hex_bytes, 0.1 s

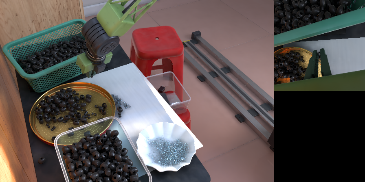R -175 686 803, -27 91 32, 79 2 62, 9. Camera 727, 0 69 72, 100 0 0

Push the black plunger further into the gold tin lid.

8027FE7F7800800800EA3
